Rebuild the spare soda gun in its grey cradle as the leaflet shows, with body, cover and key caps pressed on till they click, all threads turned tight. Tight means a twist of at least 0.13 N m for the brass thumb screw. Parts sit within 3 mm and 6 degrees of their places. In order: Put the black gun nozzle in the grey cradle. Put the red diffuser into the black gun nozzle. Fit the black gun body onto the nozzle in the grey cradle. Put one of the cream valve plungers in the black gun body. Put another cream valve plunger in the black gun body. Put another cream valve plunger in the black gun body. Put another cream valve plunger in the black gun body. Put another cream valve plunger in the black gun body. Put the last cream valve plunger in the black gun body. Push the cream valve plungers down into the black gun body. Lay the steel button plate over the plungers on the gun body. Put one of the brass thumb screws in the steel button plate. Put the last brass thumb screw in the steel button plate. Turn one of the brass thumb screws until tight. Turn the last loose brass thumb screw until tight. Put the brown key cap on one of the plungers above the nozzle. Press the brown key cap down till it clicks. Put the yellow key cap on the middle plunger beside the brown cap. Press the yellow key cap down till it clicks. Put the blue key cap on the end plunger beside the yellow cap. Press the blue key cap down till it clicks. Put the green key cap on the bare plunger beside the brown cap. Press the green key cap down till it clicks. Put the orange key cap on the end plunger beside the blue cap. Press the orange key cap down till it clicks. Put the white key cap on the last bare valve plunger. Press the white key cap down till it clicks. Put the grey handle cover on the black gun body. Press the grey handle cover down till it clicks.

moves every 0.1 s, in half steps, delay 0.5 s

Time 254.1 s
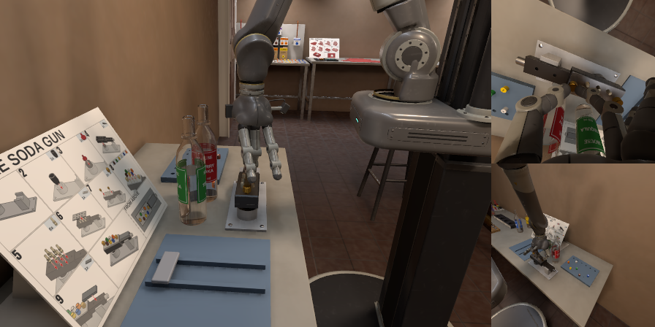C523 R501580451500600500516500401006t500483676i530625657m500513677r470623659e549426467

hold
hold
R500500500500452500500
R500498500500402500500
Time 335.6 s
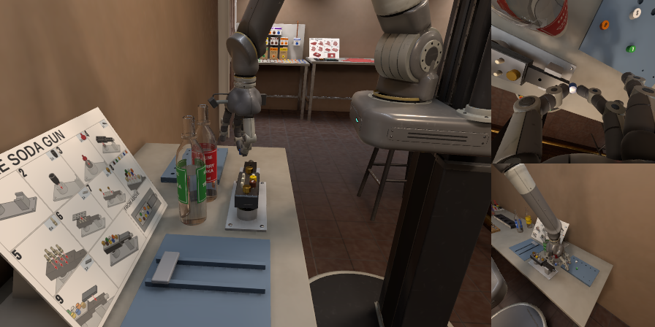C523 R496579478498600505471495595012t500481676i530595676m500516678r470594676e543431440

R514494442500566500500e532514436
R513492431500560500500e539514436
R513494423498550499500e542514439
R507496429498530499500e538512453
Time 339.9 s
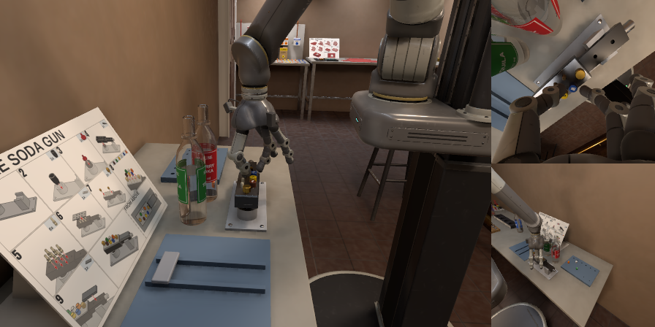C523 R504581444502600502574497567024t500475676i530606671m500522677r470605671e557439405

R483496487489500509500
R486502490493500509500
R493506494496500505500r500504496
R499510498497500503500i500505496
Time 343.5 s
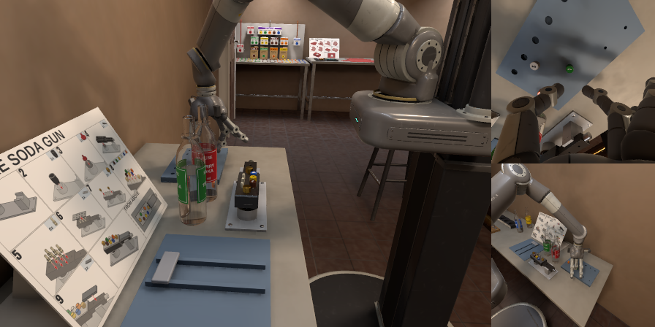C523 R470591504505600503580494560033t500471676i530625657m500527678r470622660e512463437

R500500500r500503497
hold
hold
hold
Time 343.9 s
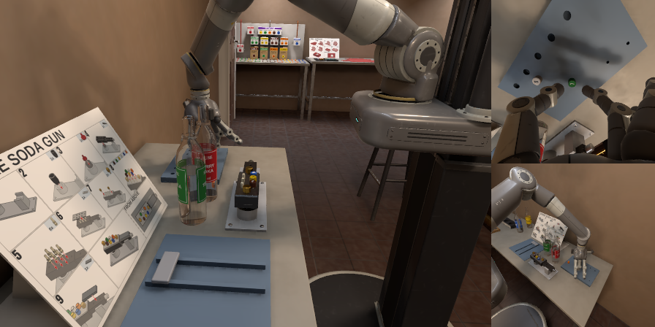C523 R465595508505600503580494560033t500471676i530625657m500527678r470622659e508468441

Rr500503497
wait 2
R500510500t500505500m500495500r500504496
R499520502
R499522502t500505500m500495500
R500518500t500505500m500495500
R500512500t500505500m500495500
R499508502t500505500m500495500
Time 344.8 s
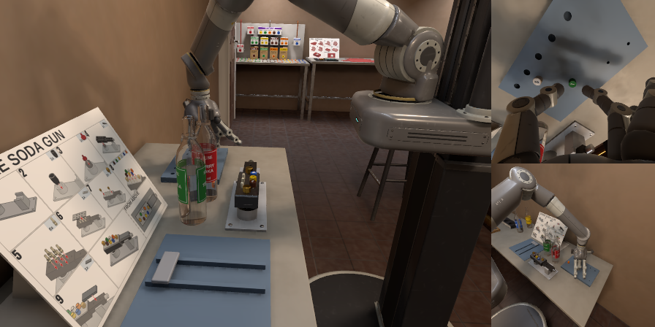C523 R465595508504600503580495560033t500471676i530625657m500527678r470620661e508468441

Rt500505500m500495500
R500502500t500505500m500495500
Rt500501499i500499501m500497498
Rt500504498i500495504m500492497r500502498
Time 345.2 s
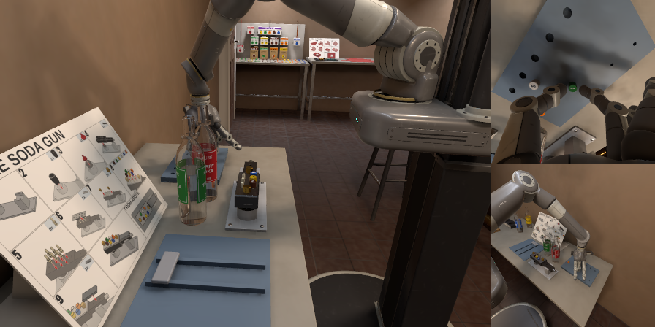C523 R465599508505600503580494560020t500477676i530625657m500520678r470620661e507471442

Rt500506497i500493506m500488495r500498502
Ri500492506r500494505
Rt500507498i500492506r500493505
R500494500i500492506r500493505
R502488499i500492505r500495503
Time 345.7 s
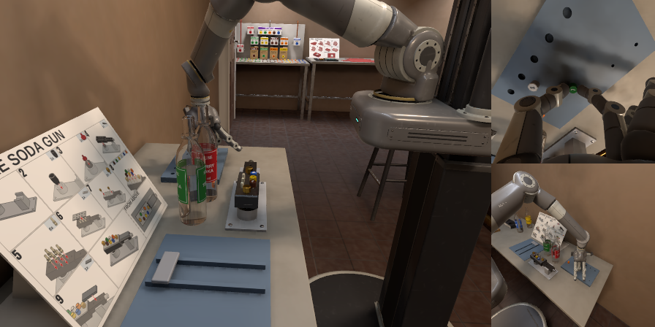C523 R464600509504600503580495560013t500481676i530625657m500517679r470620661e507471442

R510482493i500492505r500494504e508488486
R523478484i500492505r500494504
R544470469500498500500t500507497i500492505r500494504
R560464455i500492505r500497502
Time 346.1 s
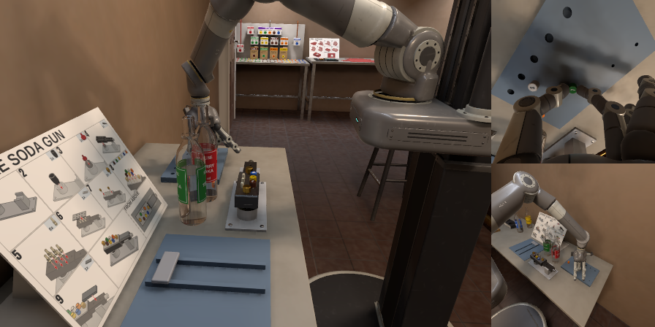C523 R464600509504600503580495560012t500481676i530615665m500516678r470612667e506471442

R571462445500498500500i500492504r500499500
R575462440501498498500
R574462437501496498500
R572462435i500498501r500497501
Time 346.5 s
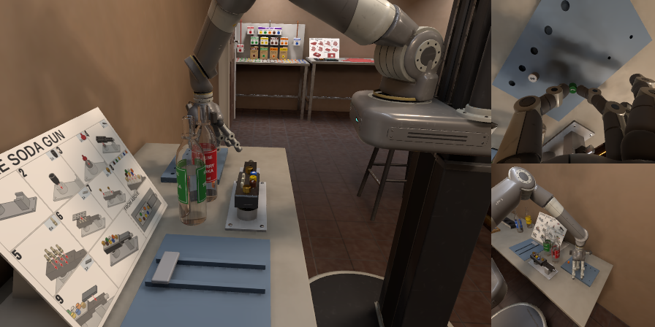C523 R467596507504600503580495560012t500481676i530606670m500516678r470607671e509468439

R567462430499498498500r500495502
R560462425499496498500
R554464419i500499500r500495502
R545466413501496498500
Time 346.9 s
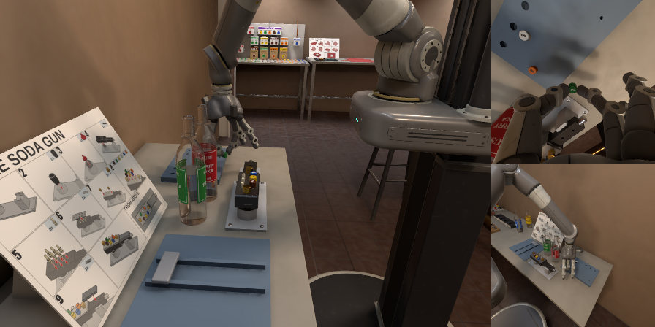C523 R484587494504600504579495562011t500481675i530597675m500516678r470603673e520454430

R530470407
R515476402499496498500
R499486398e560502450
R489496399498498499500
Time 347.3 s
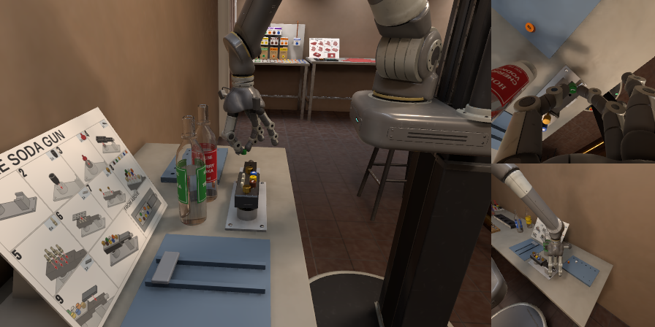C523 R499579478503600504577495564011t500481675i530595676m500516678r470598675e537441421

R479504403500498500500
R475510412
R478514430498498499500
R481516449
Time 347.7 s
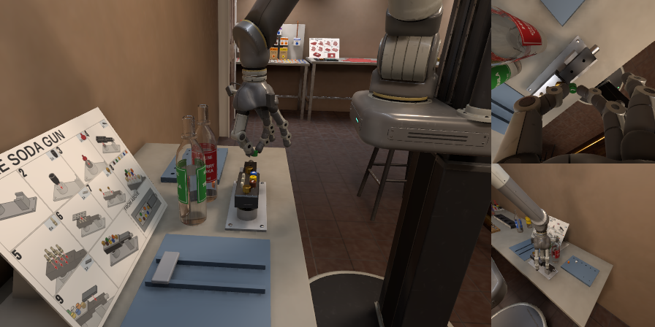C523 R504572456504600504575495566011t500481675i530594676m500516678r470596676e556435412

R487514472
R493510488
hold
R500500500
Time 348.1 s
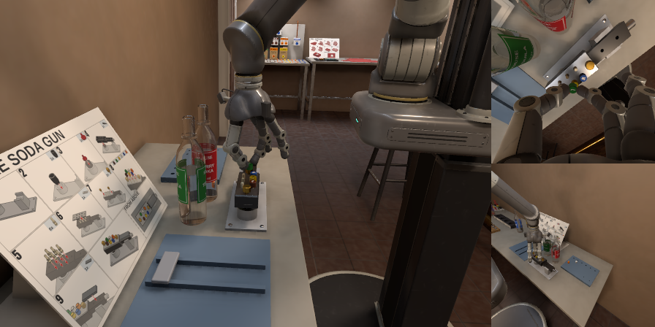C523 R500574436504600505574494567011t500481675i530594676m500516678r470596676e564439400

hold
R500500500
hold
hold
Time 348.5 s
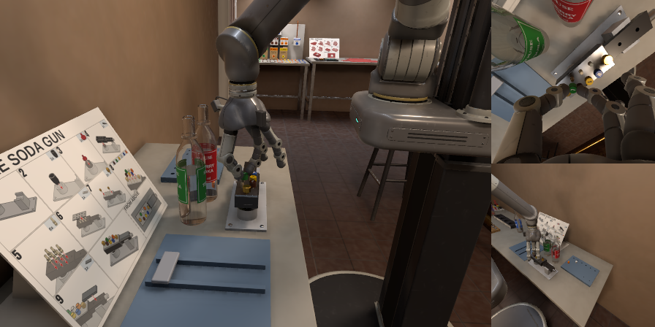C523 R498576430504600504574495567011t500481675i530594676m500516678r470596676e563443397

hold
R497502503501500498500
R494506507502500499500
R493510509502500499500
R496510505
R498508501
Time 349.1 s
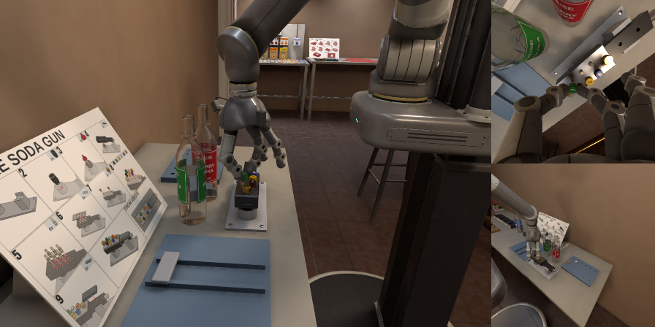C523 R498576430504600503574495567011t500481675i530594676m500516678r470596676e563442397

R498506499
R500506500
R499508502
R501506502
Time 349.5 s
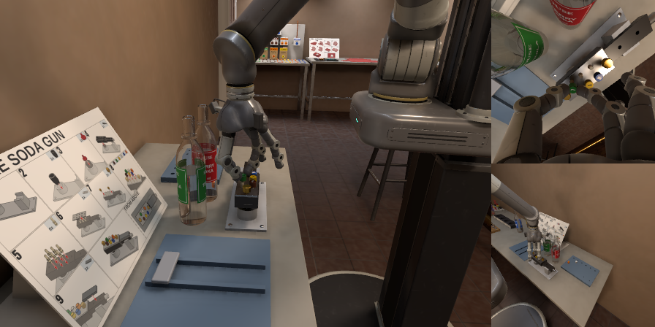C523 R497578431505600505574493567011t500481675i530594676m500516678r470596676e561444396

R500504500
R500504500
hold
hold
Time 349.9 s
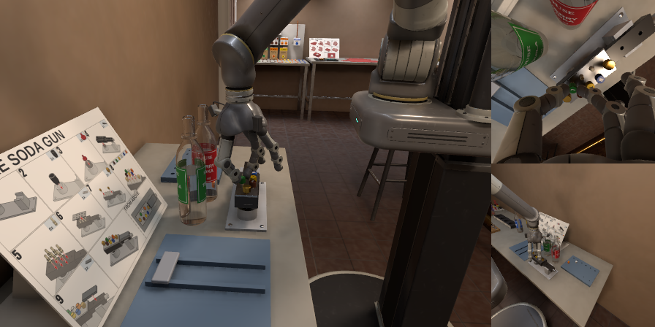C523 R496580431505600505574493567011t500481675i530594676m500516678r470596676e560445396

hold
Rt500503499m500494498
Rt500499500m500499500
Rt500499500m500502500
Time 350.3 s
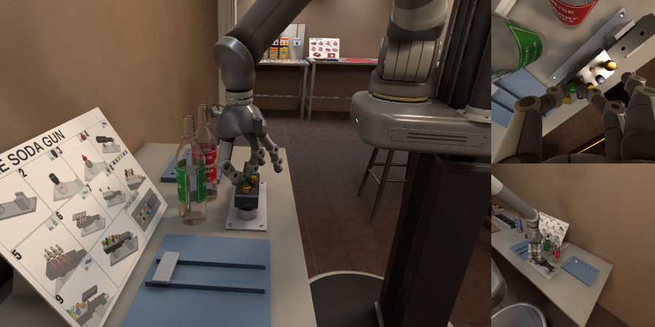C523 R496581431505600505574493567011t500481675i530594676m500516678r470596676e559446395

Rt500498500m500503500
Rt500496500m500504500
Rt500495500i500509496m500504500r500508496
Ri500519490m500504500r500516491
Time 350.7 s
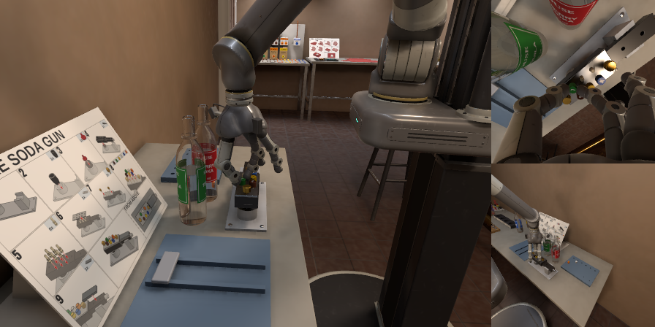C523 R496581431505600505574493567012t500481676i530594676m500517678r470596676e559446395

Ri500520489r500517490
Ri500516489r500516490
Ri500512491m500502500r500512491
R500496500i500505496m500503500r500510492
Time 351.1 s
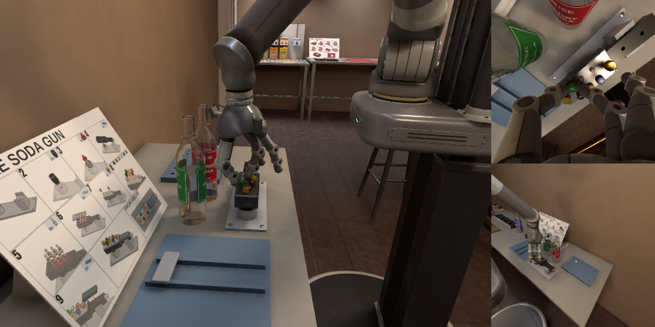C523 R496581431505600505574493567017t500479676i530594676m500520678r470596676e559446395

R500492500i500509492r500507494
R500488500i500505496m500501500
R499482498499500502500i500504496m500499500
R493482494494500507500i500502498
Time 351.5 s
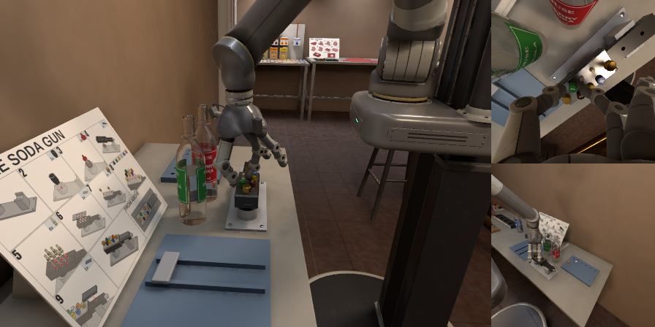C523 R496581431505600505574493567024t500475676i530616664m500522678r470616664e559446395

R487490488486500513500
R484500489486500513500
R491504493491500510500
R497506495
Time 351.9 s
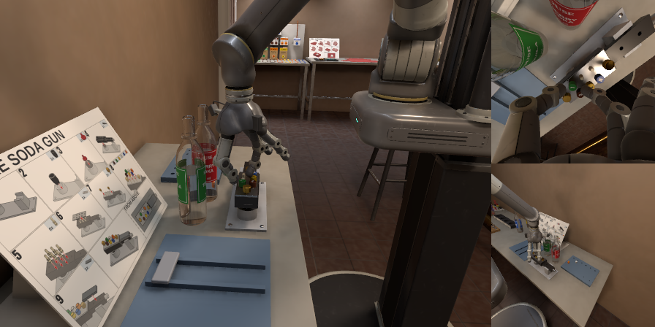C523 R496579431505600505574493567026t500475676i530623659m500525678r470624657e560445396

R500510500
R499512502
R500512500
Rm500501501
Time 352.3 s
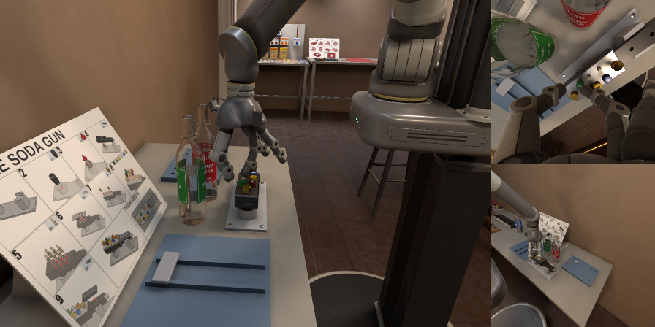C523 R494577429497600497574504567025t500475676i530624657m500524678r470624657e561440401

hold
Rm500503502
hold
Rm500504503
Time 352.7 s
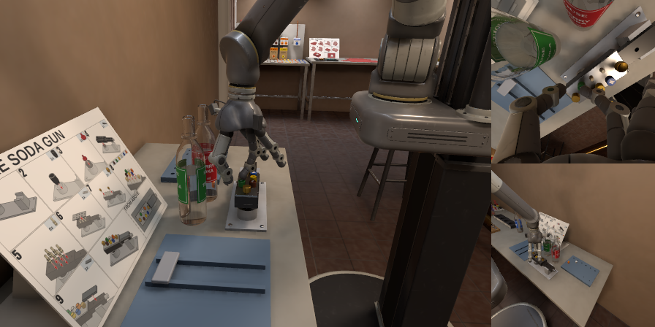C523 R493579429495600496574506567024t500475676i530624657m500522677r470624657e560440401

R500502500t500496500m500508503
R500494500m500509503
R504482501m500509502
R512466508499498502500
R523454529500488500500m500499499
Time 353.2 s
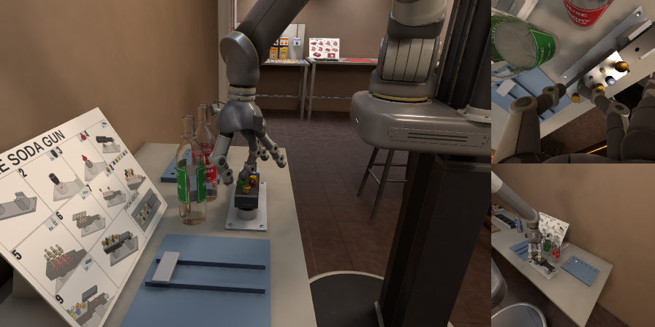C523 R493579429495600496574506567023t500475676i530624657m500522677r470624657e559441401

R529446558501472498500m500497499
R522450583503456497500m500496499
R509462600505442497500
R496476605505436497500
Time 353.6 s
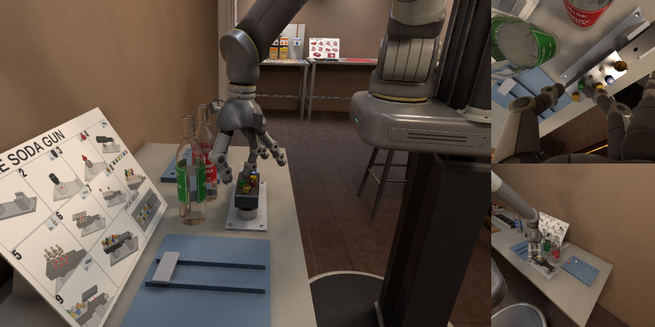C523 R493577429495600496574506567034t500472676i530624657m500529679r470624657e561439402

R482490603505436497500
R471502598505438497500
R461512587507440498500
R458520577506442500500
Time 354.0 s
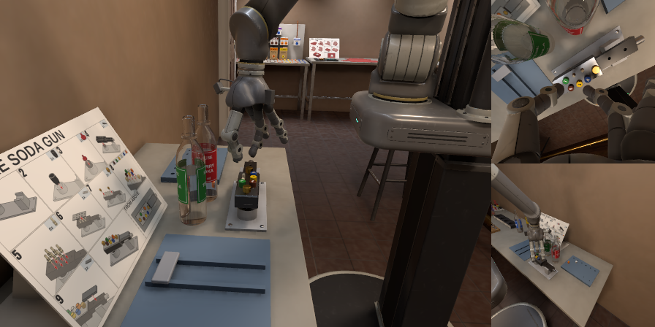C523 R499566440496600496559506581034t500471676i530624657m500528679r470624657e566429415

R450530569506442502500
R442540567506440502500
R432552558505438504500e421544532
R425564546505434505500
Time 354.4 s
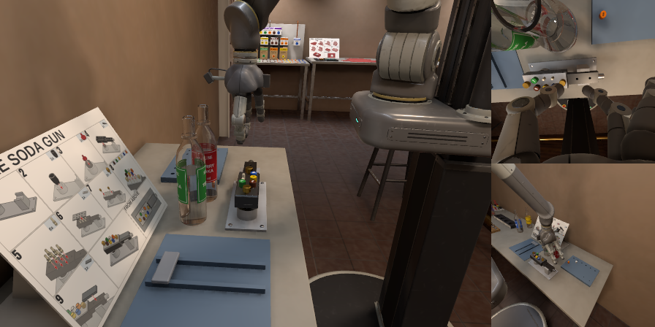C523 R495564463500600497513503599033t500471676i530624657m500527678r470624657e558426429

R424570527505442504500
R428572511503456503500
R442566500501474504500
R458552494501488504500
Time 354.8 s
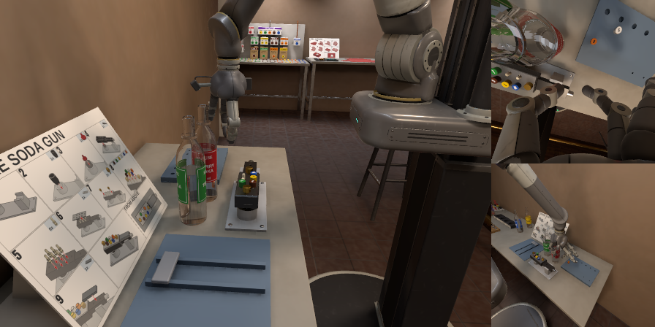C523 R484570479500600502467499594033t500471676i530624657m500527678r470624657e542432437

R473534492
R486522492
R495512496
hold
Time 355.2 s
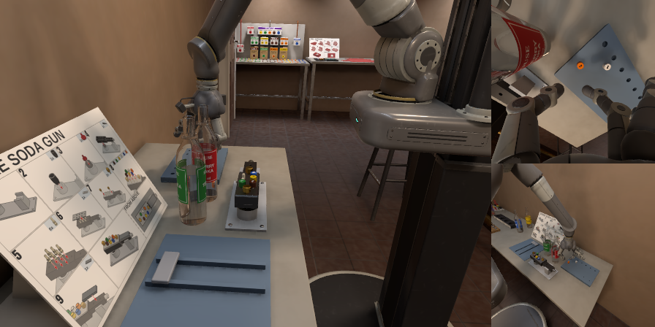C523 R468585486498600504430496572033t500471676i530624657m500527678r470624657e525445444

hold
hold
hold
hold
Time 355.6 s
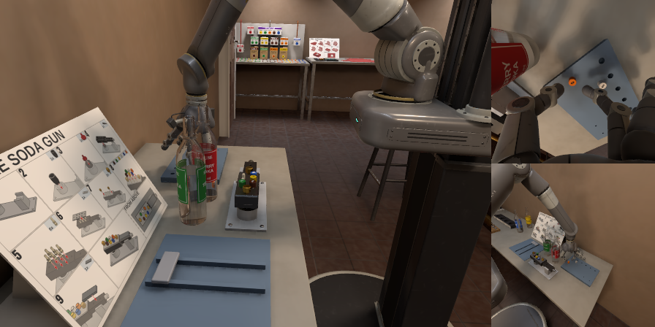C523 R461594485497600504427495568033t500471676i530624657m500527678r470624657e518452445

hold
R499510498t500505500m500494500
R499518496
R499520498m500494500
R500518500t500505500m500494500
R500514500t500505500m500494500
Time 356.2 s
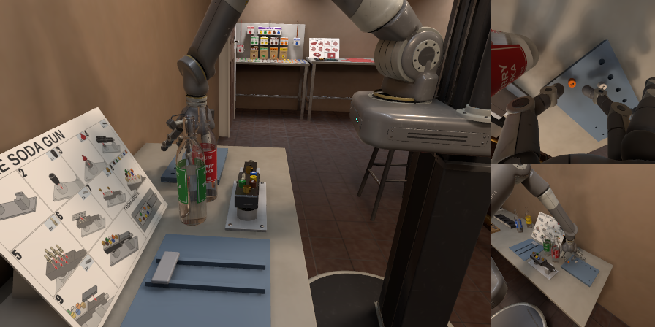C523 R461595485496600504427494568033t500471676i530624657m500527678r470624657e518452445

R500508500t500505500m500494500
R500504500t500505500m500494499
Rt500501500m500498499
Rt500503499i500498502m500494497r500498502
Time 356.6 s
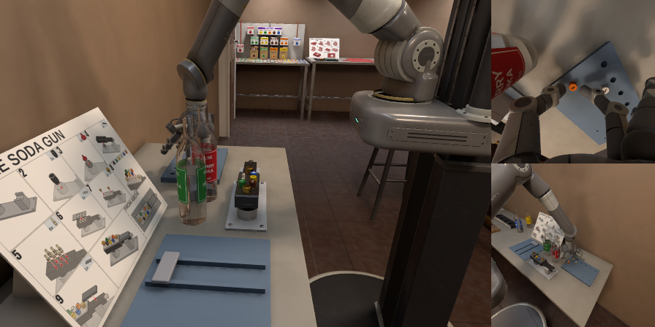C523 R461598485496600504427495568023t500475676i530624657m500522678r470624657e516454446

Rt500505498i500493506m500489496r500494505
Rt500507497m500488495r500493506
Ri500492506r500492506
Ri500492506m500488496r500492506
